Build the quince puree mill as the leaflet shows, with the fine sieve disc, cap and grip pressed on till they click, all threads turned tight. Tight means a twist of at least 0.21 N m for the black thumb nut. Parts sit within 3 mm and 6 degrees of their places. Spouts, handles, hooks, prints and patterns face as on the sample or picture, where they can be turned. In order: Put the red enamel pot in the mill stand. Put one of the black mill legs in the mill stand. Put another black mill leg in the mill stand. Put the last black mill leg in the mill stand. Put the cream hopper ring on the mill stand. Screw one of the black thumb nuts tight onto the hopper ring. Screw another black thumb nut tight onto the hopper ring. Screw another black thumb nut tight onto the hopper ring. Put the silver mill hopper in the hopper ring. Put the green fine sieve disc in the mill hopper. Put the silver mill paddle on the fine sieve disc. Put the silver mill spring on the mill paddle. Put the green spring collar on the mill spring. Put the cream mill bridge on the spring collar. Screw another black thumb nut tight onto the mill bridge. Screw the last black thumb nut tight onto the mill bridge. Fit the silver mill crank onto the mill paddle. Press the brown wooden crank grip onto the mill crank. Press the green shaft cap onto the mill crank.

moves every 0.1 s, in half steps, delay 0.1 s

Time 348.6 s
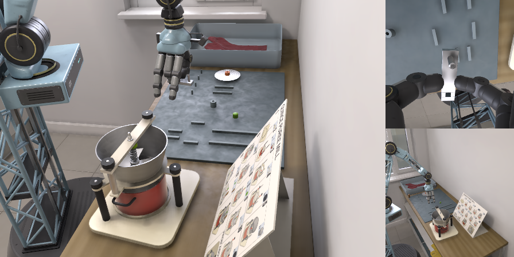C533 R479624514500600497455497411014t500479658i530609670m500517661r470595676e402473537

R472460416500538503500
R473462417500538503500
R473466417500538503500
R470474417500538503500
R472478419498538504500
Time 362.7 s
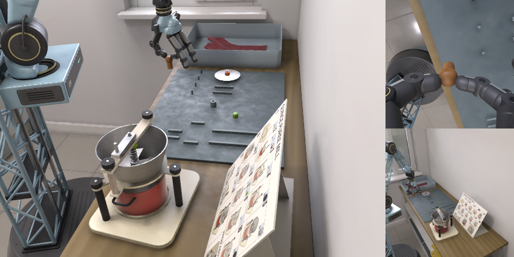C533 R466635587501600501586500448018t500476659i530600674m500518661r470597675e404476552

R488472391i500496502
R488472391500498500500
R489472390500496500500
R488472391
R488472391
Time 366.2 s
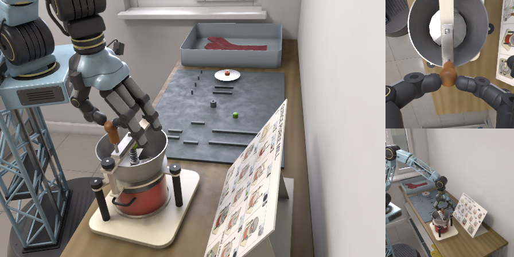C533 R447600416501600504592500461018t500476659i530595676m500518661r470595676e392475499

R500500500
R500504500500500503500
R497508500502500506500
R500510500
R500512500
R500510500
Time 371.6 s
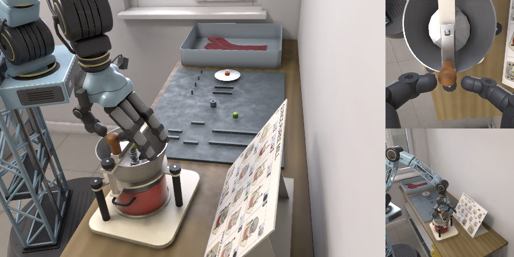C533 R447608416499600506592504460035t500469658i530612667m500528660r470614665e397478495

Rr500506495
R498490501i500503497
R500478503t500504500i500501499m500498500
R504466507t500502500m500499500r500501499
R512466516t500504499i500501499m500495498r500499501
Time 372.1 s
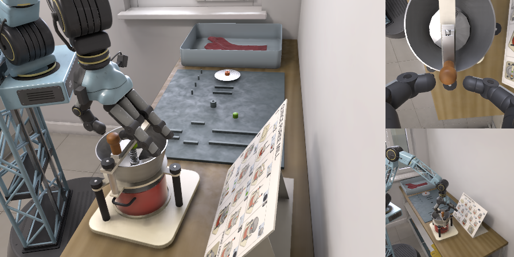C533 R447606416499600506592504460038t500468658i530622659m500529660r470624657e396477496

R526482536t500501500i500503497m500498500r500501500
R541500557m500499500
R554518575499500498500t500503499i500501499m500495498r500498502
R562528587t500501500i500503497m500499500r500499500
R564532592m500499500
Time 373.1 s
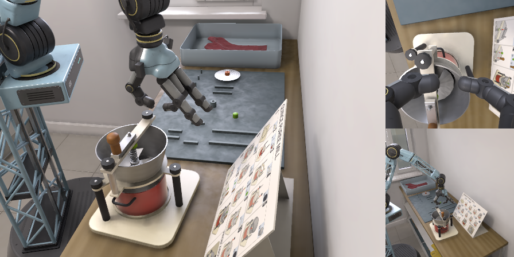C533 R471612451499600504591503460025t500474657i530620661m500522659r470621661e400476509

R562544587i500505496
R559550586499500498500
R559554586m500501500
R561554585
R559552584499498498500
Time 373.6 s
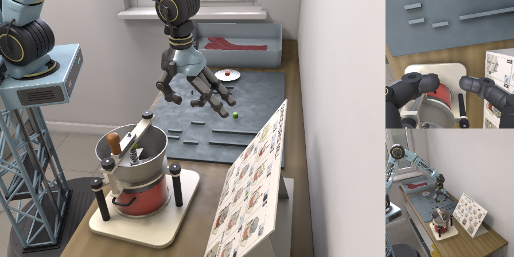C533 R488624474499600503591502459027t500473658i530625657m500524660r470624657e411479514

R559552584
R559552586499500498500
R561554585
R558554585499500498500
R559552584
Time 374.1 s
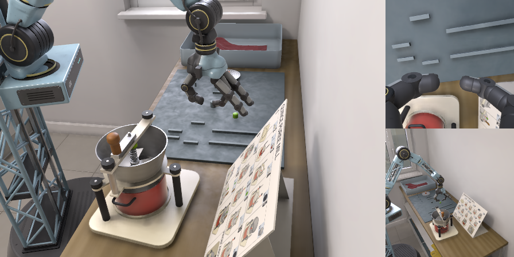C533 R503638496499600502591501460028t500473658i530625657m500525660r470624657e426487521

R559552584499500498500
R561554585
R559554586
R557552583499500498500
R550546570
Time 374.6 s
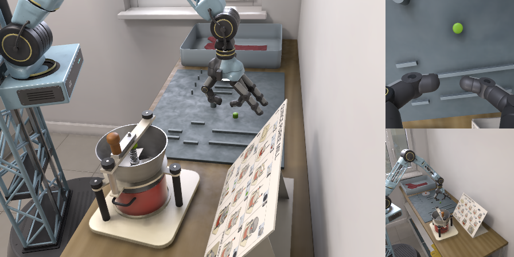C533 R519652518499600501591501460028t500473658i530625657m500525660r470624657e441498532

R540542555
R523534533
R510526515
R503514503
hold
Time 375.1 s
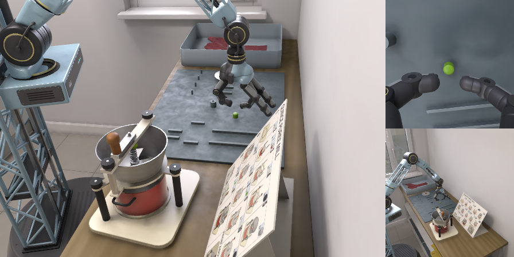C533 R528662530499600500591500460028t500473658i530625657m500525660r470624657e450507539

hold
hold
R499506498
R499514498
R499526498
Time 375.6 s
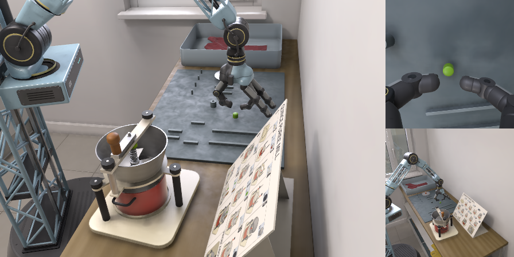C533 R527663530500600500591500460028t500473658i530625657m500525660r470624657e451508538

R500532500t500502500m500498500
R500528500t500505500m500495500
R500520500m500495500
Rt500504500m500495500
Rt500503500m500495500
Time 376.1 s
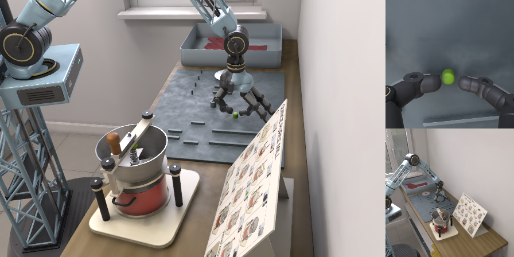C533 R527669530500600500591500460021t500477658i530625657m500521660r470624657e454512538

Rt500503500m500495500
Rt500503500m500495500
Rt500504500m500495500
Rt500499499m500499499
Rt500502498i500497503m500495497r500497502
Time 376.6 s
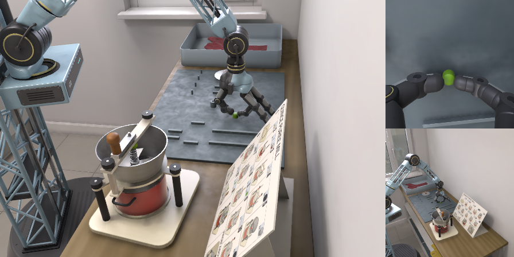C533 R527670530500600500591500460012t500480659i530625657m500516661r470624657e454512538

Ri500495504r500495505
Rt500504498i500494505m500494498r500495505
Rr500494505
Rt500505498i500493505m500493497r500496503
Rt500506497i500493505m500492496r500497502
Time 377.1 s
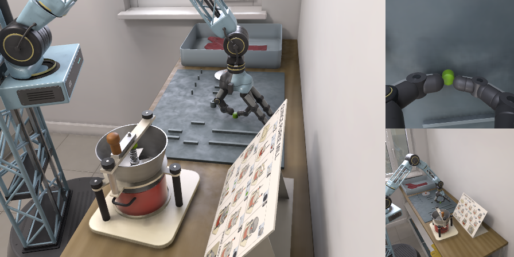C533 R527670530500600500591500460012t500479658i530619662m500515660r470618663e454512538

Ri500492506m500491496r500495504
R500492500t500507497i500493505r500493505
R499480498i500493504m500490495r500493505
R493458492t500508496i500495503m500489494
R484444482i500495503m500488493r500496503
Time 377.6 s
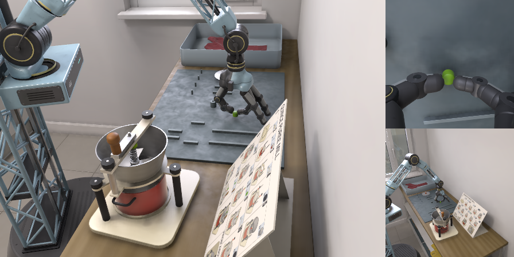C533 R527667530500600500591500460012t500480658i530608670m500515661r470610668e453511538

R469438458t500509496i500496502m500487493r500496503
R452442438t500509495i500495503m500486492r500496502
R443446425
R440446422t500510494i500496502m500485491
R440446422i500495502m500484491r500495502
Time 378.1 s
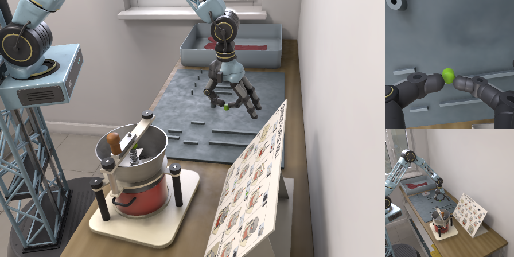C533 R517652516501600500591500460011t500480659i530602673m500515661r470605671e442499532

R440446422i500495502r500493504
R440446422i500496502r500492504
R440446422r500493503
R440446422
R440446422
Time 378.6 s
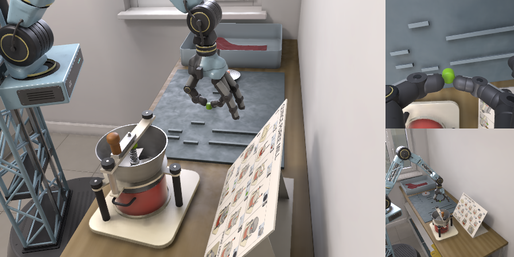C533 R501638496501600500591500460011t500480659i530596676m500515661r470596676e426487523

R442446421498498501500
R439448421
R440446422
R440446422
R440446422
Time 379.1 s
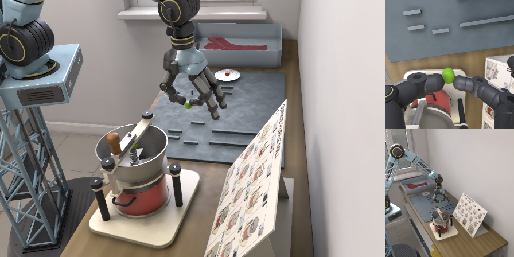C533 R485624475501600500592499461011t500480659i530596676m500515661r470595676e411479517

R440448422
R439452421
R439458418
R437470415
R435482413
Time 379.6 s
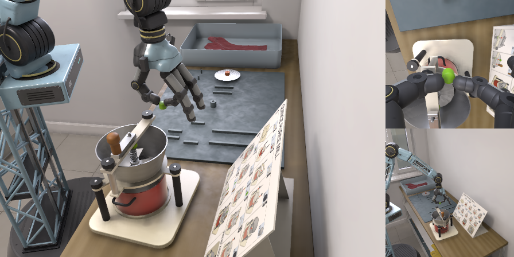C533 R470612455501600500592500460011t500480659i530596676m500515661r470595676e398474513

R434490415
R436492418
R447496432
R461502449
R477510470
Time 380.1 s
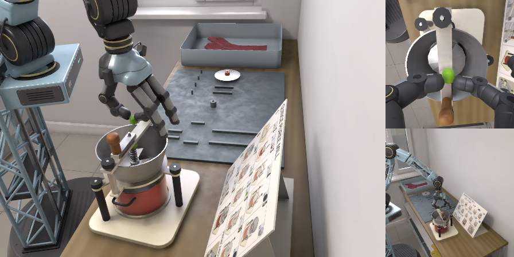C533 R454610435500600500592500460011t500480659i530596676m500515661r470595676e393473507

R490516485
R497512497
R500506500
hold
hold
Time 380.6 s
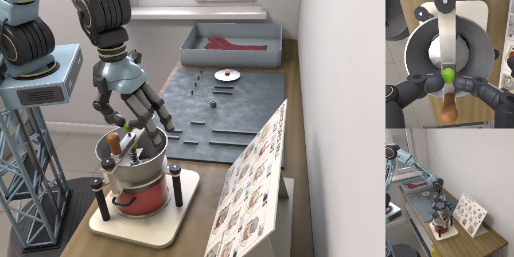C533 R452612432500600500592500460011t500480659i530596676m500515661r470595676e394474505

hold
R499502498497500500500
R497504497496500498500
R497508497496500498500
R499510498
R500512500
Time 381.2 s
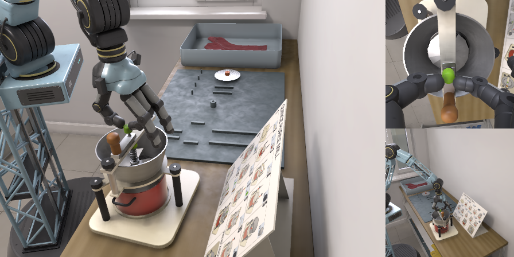C533 R452613431501600498592498460011t500480659i530596676m500515661r470595676e394474505

R500510500
R500510500
R500510500
R500510500
hold
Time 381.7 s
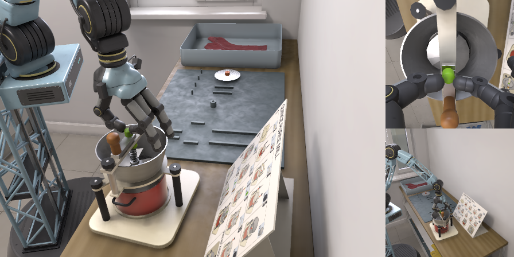C533 R452616431501600498592498460011t500480659i530596676m500515661r470595676e396475504

R500500500
hold
hold
hold
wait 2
R499504498
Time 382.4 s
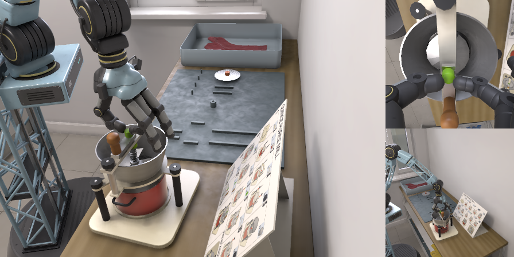C533 R452616431501600498592498460011t500480659i530596676m500515660r470595676e396475504

R499508498
R500510500
R500514500
R500518500
R499520498
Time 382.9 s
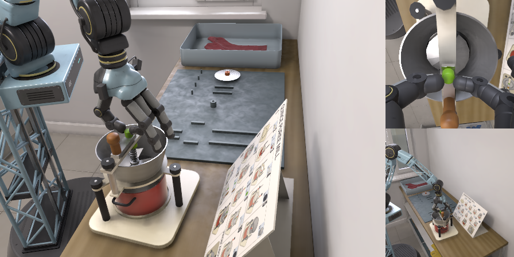C533 R452616431501600498592498460012t500480658i530596676m500515660r470595676e396475504

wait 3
R500512500
R500506500
R500502500
R499500498
R499498498
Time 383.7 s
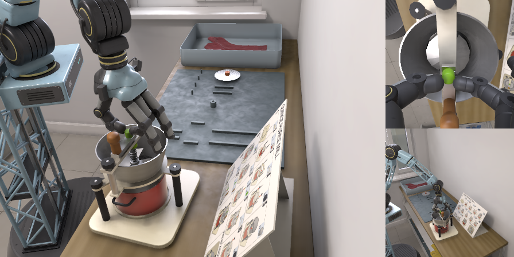C533 R452617431501600498592498460012t500480658i530596676m500515660r470595676e396475504

R500496500
R500496500
hold
hold
R500498500500498500500
R500498500500496500500
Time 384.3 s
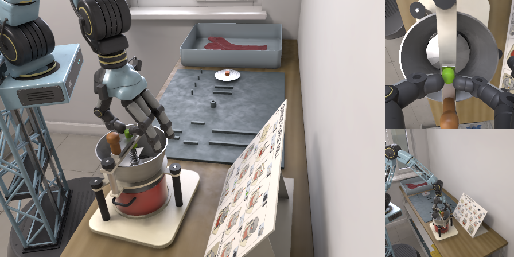C533 R452616431501600498592498461011t500480658i530596676m500514660r470595676e396475504

R500498500500496500500
hold
hold
Rt500506497m500491495
Rt500499500m500499500
Rm500501500
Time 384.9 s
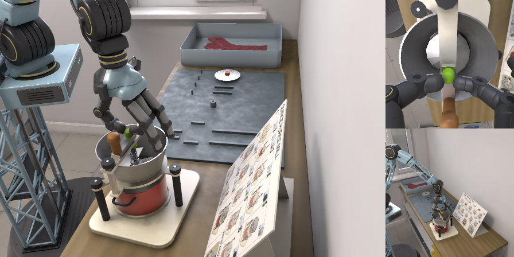C533 R452616431501600498593498463011t500480658i530596676m500514661r470595676e396475504

hold
Rt500498500m500502500
Ri500502499m500502499r500502499
Rt500495500i500504498m500506499r500504498
Rt500493500i500515492m500509500r500516491
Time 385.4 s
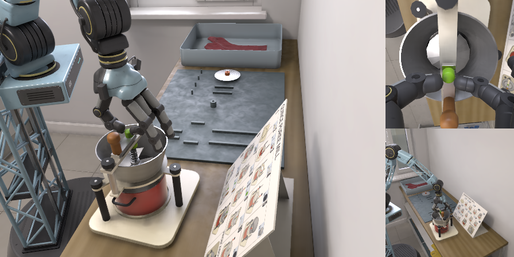C533 R452616431501600498593498462015t500478658i530596675m500516660r470595676e396475504

Rt500495500i500517490m500508500r500520489
R498500501i500516490r500517490
Ri500515489r500513491
Ri500511491r500510492
R500494500i500509493r500508493
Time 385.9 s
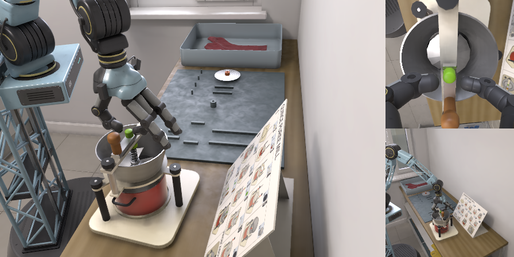C533 R451616431501600498593498462029t500473658i530618662m500525660r470617663e395475504

R500484500t500501500r500506495
R505474503500506500500t500505500m500496500
R518466508500516500500m500495500
R531474518502526499500t500505500m500495500
R541492523503532500500m500495500
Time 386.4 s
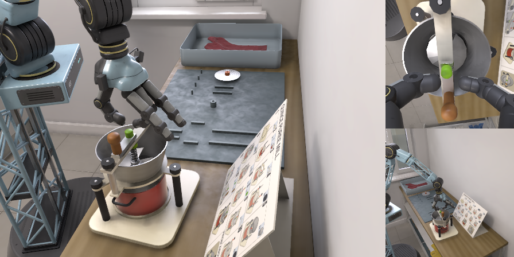C533 R454610432501600497590498456022t500476658i530625657m500522660r470625657e394474506

R545506524503538500500t500503500m500495500
R546514526501540502500t500503500m500495500
R545514527500538500500t500504500m500495500
R546514526502538499500t500504500m500495500
R548520525502538499500t500504500m500495500
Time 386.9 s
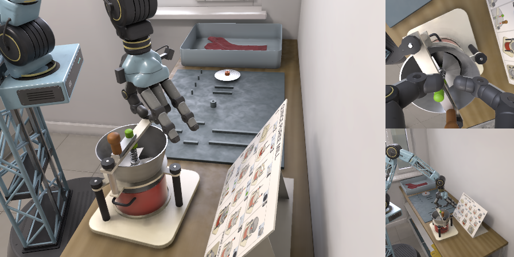C533 R465612439500600499570499428011t500480658i530625657m500515660r470625657e401476508

R545530524502538499500t500504500m500495500
R538544523500532500500t500505499m500495499
R527558516500524500500t500505499m500495499
R515560508500512500500t500505499m500497500
R505546503502504499500t500504499
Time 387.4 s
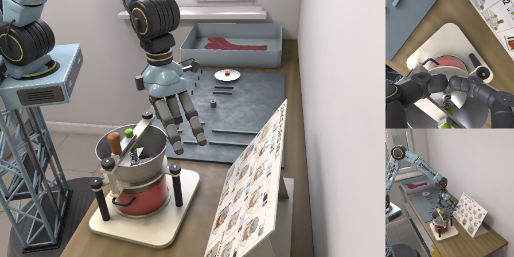C533 R475623444499600500547500412000t500486658i530625657m500508660r470625657e411480509

R500524500t500505500
Rt500501499i500499501m500497499r500499501
Rt500501499i500496503m500496498r500494505
Rt500501498i500495505r500493506
R500500500i500494505m500496498r500493506
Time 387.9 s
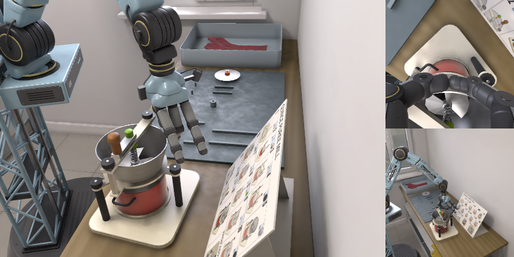C533 R475628444500600500546500411000t500488658i530622659m500507660r470622659e415483507

R497500500i500493506r500493506
R493500495r500493505
R490500495i500496503r500495503
R495500497i500500499
Rr500498501
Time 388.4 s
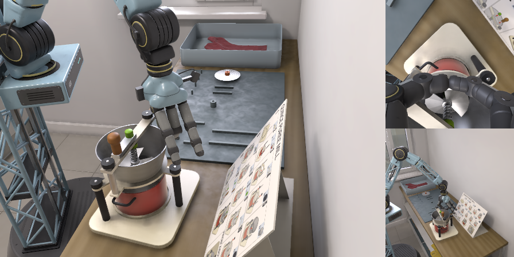C533 R474628443500600500546500411000t500488658i530614666m500507660r470612667e414482507

Rt500504498i500499500m500493496
Ri500492505r500494504
Rm500493496r500492505
Ri500492505r500492505
R499498498i500492505r500492505
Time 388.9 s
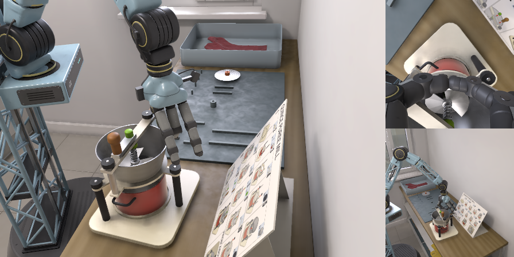C533 R474628444500600500546500411000t500488658i530608669m500506660r470606670e414482507

Ri500492505r500491504
Ri500492504r500493504
Ri500492504r500495502
Rr500497501
R497500500
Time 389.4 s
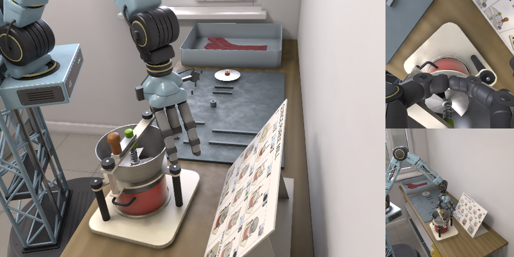C533 R474628443500600500546500411000t500488658i530597675m500506660r470596676e414482507

R496500498i500498501
Rt500505498m500492496
hold
hold
R505498503t500505497m500492495
R510494505
